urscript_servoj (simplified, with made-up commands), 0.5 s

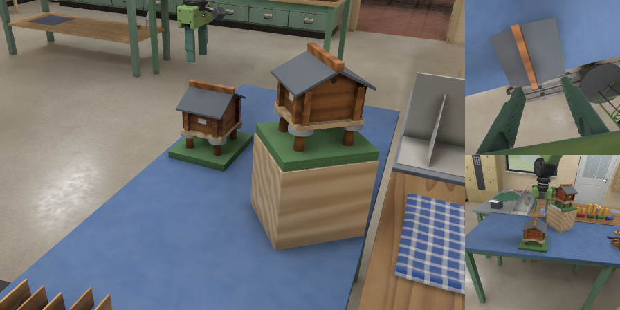R joints -17 36 111 0 32 -136, 765 215 291, 1 0 -100, -45 -89 -1, 55. Torso joints 782. Base. Camera 812 -1011 676, 4 87 -49, 100 -3 2
servoj([-0.2965, 0.6311, 1.9323, -0.0016, 0.5672, -2.3796])
rq_move(119)
set_torso([0.782])
set_base([0.000, 0.000, 0.0000])

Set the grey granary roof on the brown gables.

servoj([-0.2971, 0.5673, 1.9732, -0.0011, 0.5949, -2.3795])
rq_move(108)
set_base([0.000, 0.000, 0.0004])
